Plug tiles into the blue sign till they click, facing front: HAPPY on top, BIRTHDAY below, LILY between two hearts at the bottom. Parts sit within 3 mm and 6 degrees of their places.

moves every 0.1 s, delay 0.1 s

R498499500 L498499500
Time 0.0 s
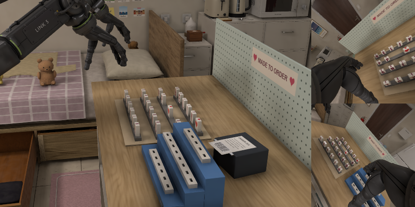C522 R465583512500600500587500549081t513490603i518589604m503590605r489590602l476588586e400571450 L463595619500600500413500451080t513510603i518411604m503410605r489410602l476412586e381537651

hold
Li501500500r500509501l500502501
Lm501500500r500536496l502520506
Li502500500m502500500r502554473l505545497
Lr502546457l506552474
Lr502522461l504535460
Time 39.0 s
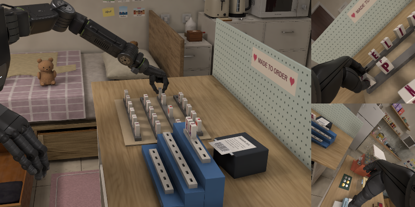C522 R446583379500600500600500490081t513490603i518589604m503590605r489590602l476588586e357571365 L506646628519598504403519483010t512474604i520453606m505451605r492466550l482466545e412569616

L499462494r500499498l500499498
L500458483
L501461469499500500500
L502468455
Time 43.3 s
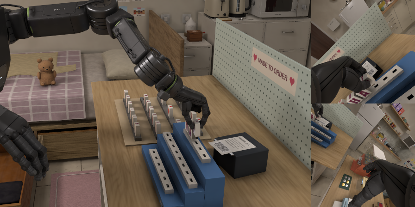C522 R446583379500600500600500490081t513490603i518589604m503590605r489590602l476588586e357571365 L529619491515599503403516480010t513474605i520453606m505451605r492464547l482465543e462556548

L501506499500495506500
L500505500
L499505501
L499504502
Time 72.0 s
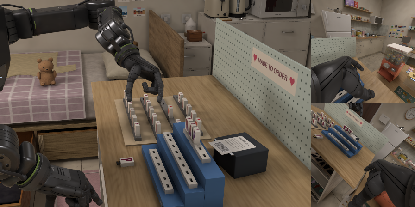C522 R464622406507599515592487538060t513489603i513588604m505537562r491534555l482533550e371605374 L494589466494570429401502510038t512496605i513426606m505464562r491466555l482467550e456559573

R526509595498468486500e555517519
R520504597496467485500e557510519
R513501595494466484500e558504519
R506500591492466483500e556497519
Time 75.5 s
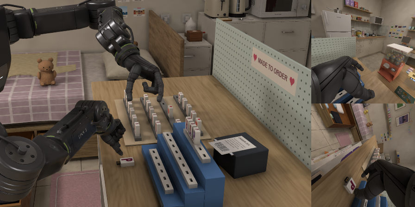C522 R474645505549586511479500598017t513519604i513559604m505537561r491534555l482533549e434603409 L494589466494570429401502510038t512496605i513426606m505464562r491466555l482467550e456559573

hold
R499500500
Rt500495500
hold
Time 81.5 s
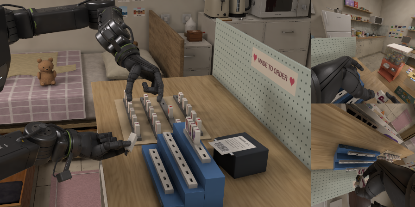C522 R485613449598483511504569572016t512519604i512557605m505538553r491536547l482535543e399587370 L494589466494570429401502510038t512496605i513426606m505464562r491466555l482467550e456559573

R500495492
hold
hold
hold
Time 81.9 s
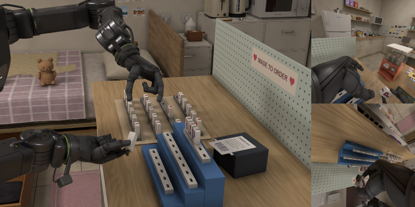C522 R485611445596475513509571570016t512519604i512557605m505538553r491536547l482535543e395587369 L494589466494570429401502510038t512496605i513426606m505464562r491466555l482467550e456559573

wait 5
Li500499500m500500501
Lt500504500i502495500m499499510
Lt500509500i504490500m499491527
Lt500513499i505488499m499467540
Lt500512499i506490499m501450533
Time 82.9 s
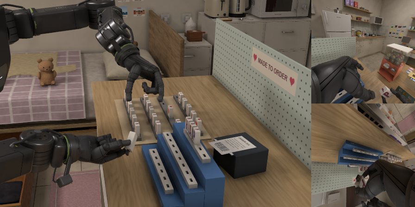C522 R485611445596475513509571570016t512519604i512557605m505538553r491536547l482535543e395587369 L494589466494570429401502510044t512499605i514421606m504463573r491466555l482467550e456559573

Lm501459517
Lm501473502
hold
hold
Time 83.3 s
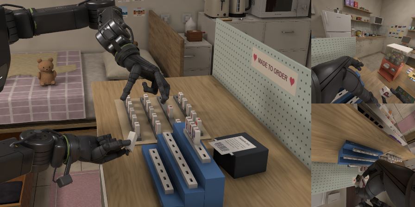C522 R485611445596475513509571570016t512519604i512557605m505538553r491536547l482535543e395587369 L494589466494570429401502510080t512510603i520412605m505416606r491466555l482467550e456559573

L496505495t500494501i500505500m500508500
L494512489t500488501i500511500m500513500
L492518482t500484501i500511500m500513500
L490522477t500486500m500512500
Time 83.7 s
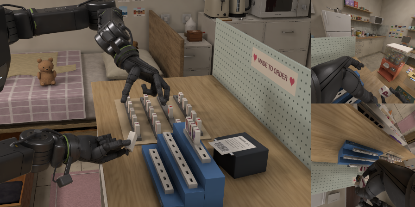C522 R485611445596475513509571570016t512519604i512557605m505538553r491536547l482535543e395587369 L494591464494570429401502510075t512505604i520418607m505418605r491466555l482467550e457560572

L490522477t500487500i500507499m500512500
L490521479t500493500i500511500m500511500
R499499502 L492517483t500493500i500511500m500505500
L493513487i500505500m500504500
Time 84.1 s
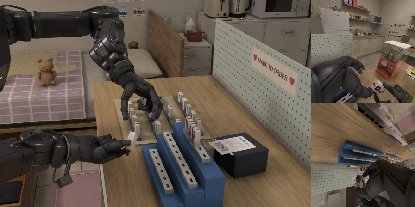C522 R485611445596475513509571570016t512519604i512557605m505538553r491536547l482535543e395587369 L491599456494570429401502510046t512489604i520430605m505433605r491466555l482467550e459566565

L495508493t500498500i500500499m500501500
L497503497t501494500i500502500m500504500r500500499l500500499
Lt500501500i500501500m500500501r501500500
Lt500496500i500503500m500502500r500500499
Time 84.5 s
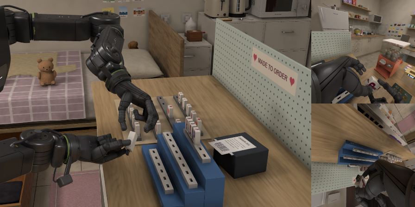C522 R485611445596475513509571570016t512519604i512557605m505538553r491536547l482535543e395587369 L490602453494570429401502510037t513485604i520435605m505436605r491466555l482467550e460569561

Lt500501500i500501500m500499500r500500501l501500500
hold
L499502499t500496500i500504500m500505500
L498506496500501501500m500505500e501501495
L497509492500502501500i500505500m500505500e502501491
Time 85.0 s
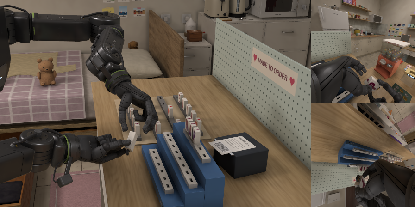C522 R485611445596475513509571570016t512519604i512557605m505538553r491536547l482535543e395587369 L490603452494570429401502510031t513483604i520439605m505439605r492466556l482467550e460569561

Re503498500 L496510491t500496500i500504500m500505500
L496509492t500496500i500504500m500505500
L496506494t500496500i500504500m500505500
L497504497t500496500i500504500m500505500
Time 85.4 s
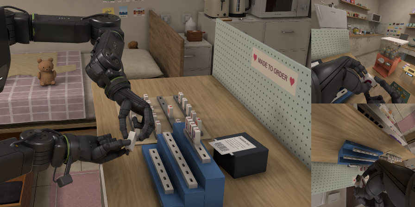C522 R485610445596475513509571570016t512519604i512557605m505538553r491536547l482535543e396586369 L489606449492570429401501512021t513478604i520444605m505445605r492466556l482467550e461570558

Lt500496500i500504500m500505500
Lt500496500i500504500m500505500
Lt500496500i500505500m500505500
Lt500501500i500505500m500500499
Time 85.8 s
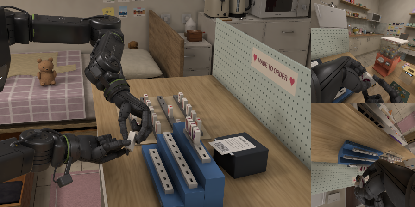C522 R485611445596475513509571570016t512519604i512557605m505538553r491536547l482535543e396586369 L488607448492570429401501512013t513475605i520449605m505450606r492466556l482467550e461571557

Li500505500m500500499
Lt500495499i500501500m500503499
Lt501489497i499501499m500505499r500500498l500500499
Rt500507499i501493498 Lt501485496i499503498m500507498l500500498
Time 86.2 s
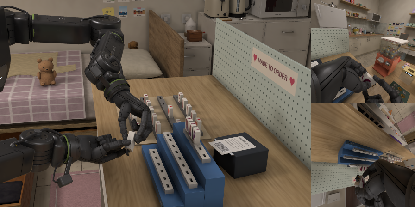C522 R485611445596475513509571570016t512519604i512557605m505538553r491536547l482535543e396586368 L488607448492570429401501512012t513475605i520451606m505451605r492466556l482467550e461571557

Rt500502500i501498500 Lt501486496i499505498r500500497
Rt500499500i500501500 Lm499507497l501500498
Rt500499500i500502500 Lr500500498l501500498
Rt500498500i500502500 Lr500500498
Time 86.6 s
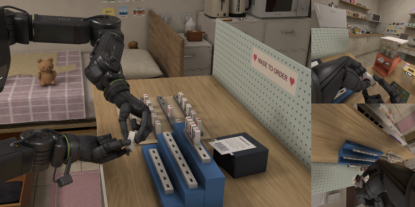C522 R485611445596475513509571570018t512518604i513559606m505538553r491536547l482535543e396586369 L488607448492570429401501512010t513473605i520451605m505451606r492466553l483467548e461571557

Rt500498500i500502500 Lr500500498l500500498
Rt500495500i500507500m500500501r500499501l500500501
Rt500494500i500508500m500499505r501498503l500499503 Lr500500498l500500498
Rm500500505r500499505
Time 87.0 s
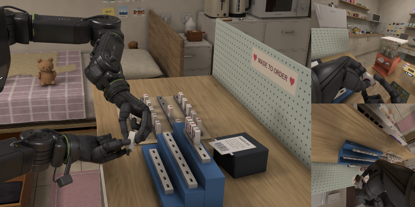C522 R485611445596475513509571570023t512515604i512563605m505538553r491535547l481535543e396586369 L488607448492570429401501512010t513473605i520451605m505451606r492466551l482467546e461571557

Rm500500505r500499504l501499504
Rm500500505l500500503 Lr500499498l500499499
Rr500500502
hold
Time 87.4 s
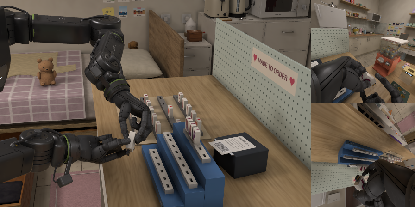C522 R485611445596475513509571570029t512511604i512568605m505537560r491534552l482534548e396586369 L488607448492570429401501512010t513473605i520451605m505451606r492466549l482467544e461571557

Rm500500501r500500502l500500501
Rm500500501
Rr500500502l501500501 Lm500507496r499499499l500499499
hold
hold
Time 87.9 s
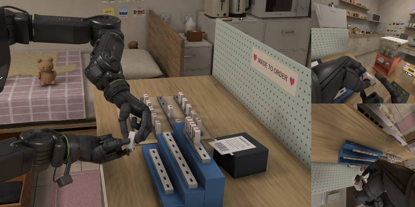C522 R485611445596475513509571570029t512511604i512568605m505537562r491534554l482534549e396586369 L488607448492570429401501512010t513473605i520451605m505452605r492465548l482466543e461571557

R491502500r500500501l500499501
R481504499
R470507497
R464507493
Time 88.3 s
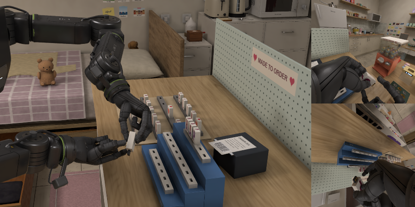C522 R482612445596475513509571570029t512511604i512568605m505537562r491534555l482533550e394586368 L488607448492570429401501512010t513473605i520451605m505452605r491465547l482465543e461571557

R466502482
R472496469
R481489458
R488485453 L499500501
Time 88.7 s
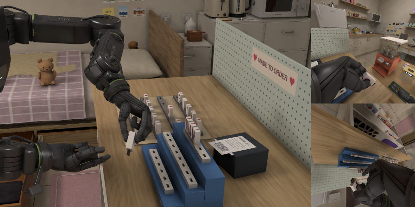C522 R471612437596475513509570570029t512511604i512568605m505537562r491534556l482533550e383581365 L488607448492570429401501512010t513473605i520451605m505452605r491465547l482465543e461571557

R493483450
R494483451499500500500
R494484456
R495486461
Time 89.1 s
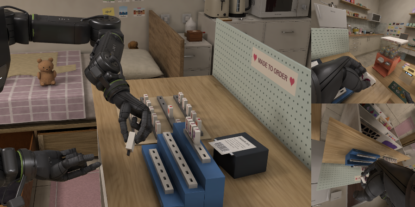C522 R469607420596475513509571570029t512511604i512568605m505537562r491534556l482533550e371566363 L488607448492570429401501512010t513473605i520451605m505452605r491465547l482465543e461571557

R496489469
R496491478 Lt499487496r500499499
R497495487
hold
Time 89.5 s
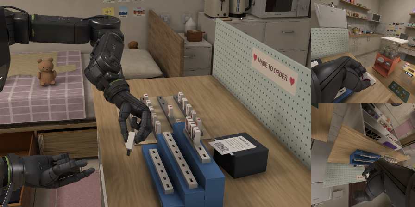C522 R468603409596475513509571570029t512511604i512568605m505537562r491534556l482533550e365557364 L488607448492570429401501512010t513473605i520451605m505452605r491464547l482465543e461571557

hold
R499499501
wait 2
L505500506503499500500
L512502511507497499500
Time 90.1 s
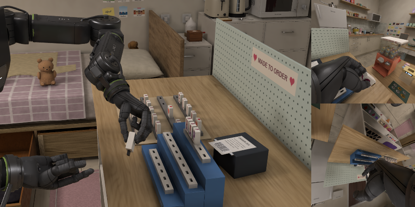C522 R468603408596475513509571570029t512511604i512568605m505537562r491534556l482533550e365556364 L488607448492570429401501512010t512473605i520451605m505451605r491464547l482465543e461571557

L521504518511495498500
L526506522515493498500
L531507526517491498500
L534508528519490498500
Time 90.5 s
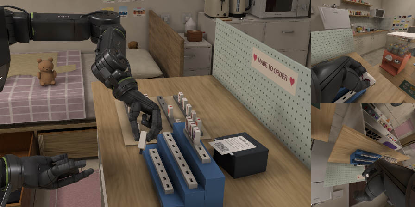C522 R468603408596475513509571570029t512511604i512568605m505537562r491534556l482533550e365556364 L496609454497579439400502506010t512473605i520451605m505451605r491464547l482465543e461567557

L536508529520490497500
L536508529520491497500e501484488
L536508530520491497500
L537508530520490497500
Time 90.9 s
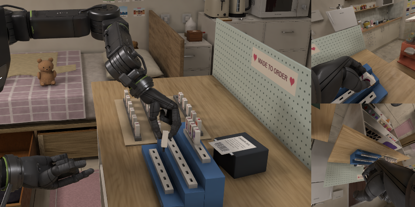C522 R468603408596475513509571570029t512511604i512568605m505537562r491534556l482533550e365556364 L509613465505591459400504496010t512473605i520451605m505451605r491464547l482465543e461562554

L536508529520490497500
L536509529520490497500
L533508526519491497500
L530507524517492497500
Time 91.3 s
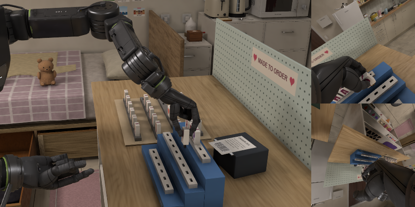C522 R468603408596475513509571570029t512511604i512568605m505537562r491534556l482533550e365555364 L522616475511598483401509486010t512473605i520451605m505451605r491464547l482465543e462560549

L524506519513493497500
L517504515510495498500t501488496i499506498m500507497
L510502509
hold
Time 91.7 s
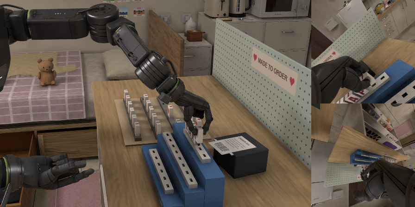C522 R468603408596475513509571570029t512511604i512568605m505537562r491534556l482533550e365555364 L530618482514599499403514480010t512474605i520451605m505451605r491464547l482465543e462561542

hold
hold
hold
L499503501e500499496
L499507501
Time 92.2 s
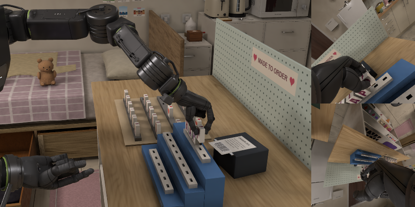C522 R468603408596475513509571570029t512511604i512568605m505537562r491534556l482533550e365555364 L531619482514599500403514480010t513474604i520451605m505452605r491464547l482465543e462561542

L499508501
L499507501
L499505501
L499505501
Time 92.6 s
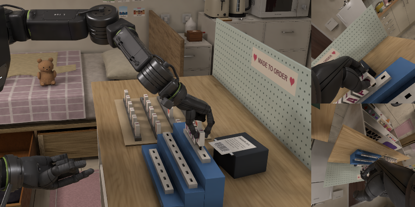C522 R468603408596475513509571570029t512511604i512568605m505537562r491534556l482533550e365555364 L531621482514599500403514480010t513474604i520451605m505452605r491464547l482465543e462562541

L499504501
L499504501
hold
hold
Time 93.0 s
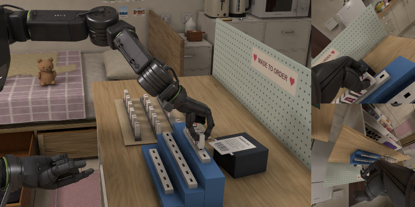C522 R468603408596475513509571570029t512511604i512568605m505537562r491534556l482533550e365555364 L531623482514599500403514480010t513474604i520451605m505452605r491464547l482465543e462563540

hold
hold
L498503501t503475490i497511495m499512494r500500501l500500501
L498507501t506460477i496519490m499520488
L499511501t508453466i495524486m498524484
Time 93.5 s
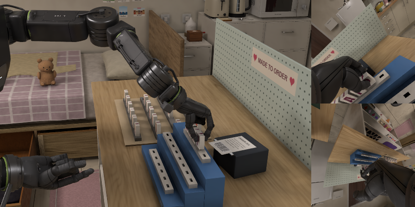C522 R468603408596475513509571570029t512511604i512568605m505537562r491534556l482533550e365555364 L531624482515599500403514480009t513473604i519452605m504452605r491464547l482465543e462563540

L499513501m499524484
L499515501i496524486r500500499
L499518501l500500499
L500517501500500501500t508455466
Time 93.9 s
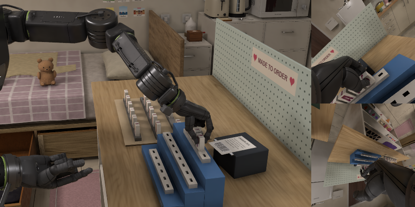C522 R467602408596475513509571570029t512511604i512568605m505537562r491534556l482533550e365555364 L531625482515599500403515480007t513471604i520451605m505452605r491464548l481465543e462565540

L500515501
L500509501
L500502501
L500498501
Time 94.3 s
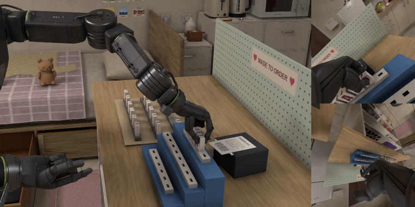C522 R467603408596475513509571570029t512511604i512568605m505537562r491534556l482533550e365556364 L531625482515599500403515480007t513470603i519450605m505451605r491464547l481465543e462565540

L500496501
L499496501
L499496501
hold
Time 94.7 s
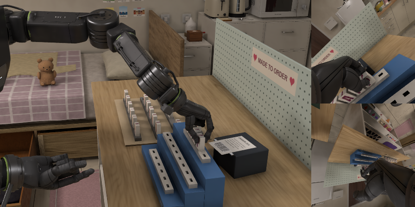C522 R468603408596475513509571570029t512511604i512568605m505537562r491534556l482533550e365556364 L531625482514599500403514480007t513471604i519451605m505451605r491464547l481465543e462565540

hold
L499497501t503473487i498513494m499514493
L499498501t500499500i500501500m500501500
Lt500501500i500499500m500499500
L499499501t500501500i500498500m500498500
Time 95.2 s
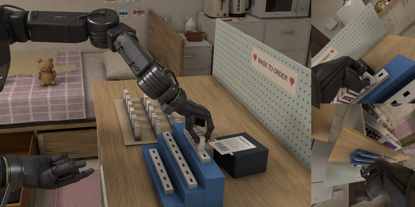C522 R468603408596475513509571570029t512511604i512568605m505537562r491534556l482533550e365555364 L531625482514599500403514480010t513473604i519450605m505451606r491464547l481465543e462564541

Lt500500499i500498499m500498499
Lt500501499i500497499m500498499
Lt500507499i500493500m500494499r500500502l500501503
Lt500507500m500494500r500501503
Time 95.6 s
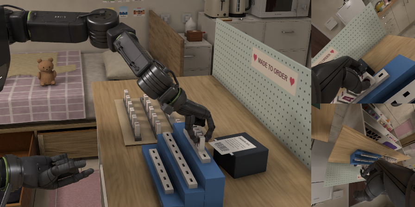C522 R468603408596475513509571570029t512511604i512568605m505537562r491534556l482533550e365555364 L531625482514599500403514480014t513475604i519447604m505448605r491464547l481465543e462564541

Lt500504501i500497501r500502506l501501505
Ll501500503
Lr500500503l501500503
L498500502t500499500r500500503
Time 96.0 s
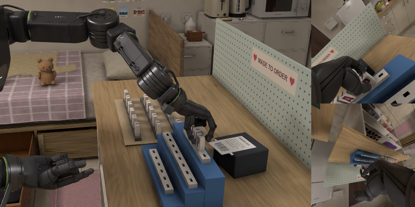C522 R468603408596475513509571570029t512511604i512568605m505537562r491534556l482533550e365555364 L531625482514599500403514480024t513480604i519443605m505443605r492466553l482466548e462564541

Li501500500r500500502
Ll500500501
L499499501r500500501
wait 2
L497489501t500506500i500494500m500494500e500492499
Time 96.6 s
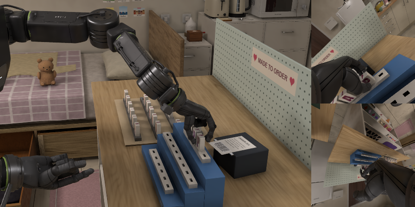C522 R468603408596475513509571570029t512511604i512568605m505537562r491534556l482533550e365555364 L531625482514599500403514480024t513479604i520443605m505443605r492466555l482466549e462564541

L494480503e500486504
L491475512l500501501e500482514
L488476524
L485483541
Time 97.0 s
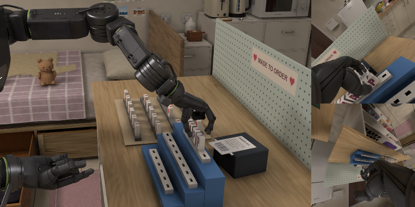C522 R468603408596475513509571570029t512511604i512568605m505537562r491534556l482533550e365555364 L529619484515599500403514480035t513485604i520437605m505437605r492466555l482467550e462560543

L483490554501500499500l501500500
L481496564e489489560
L480498567e484491562
L480499568501500500500e480493561
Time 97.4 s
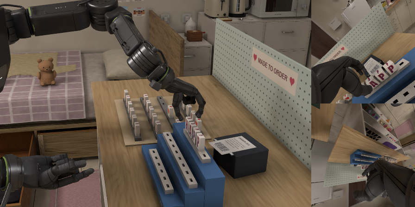C522 R468603408596475513509571570029t512511604i512568605m505537562r491534556l482533550e365555364 L524616502516599501403516480036t513485604i520437605m505437605r492466555l482467550e460556560

L481500568e475496561
L483501569501501500500e471499559
L487504569e469502554
L495508568501500499500e469506548
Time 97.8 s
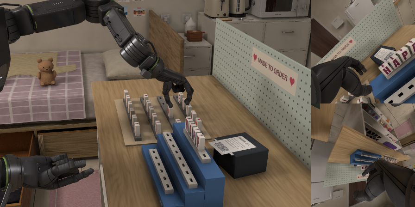C522 R468603408596475513509571570029t512511604i512568605m505537562r491534556l482533550e365555364 L518616525517599501403517481036t513485604i520437605m505437605r492466555l482467550e452554581

L504514567e472509539
L515519563501500499500e479512528
L523524559e486514518
L529527555501500499500e493513509
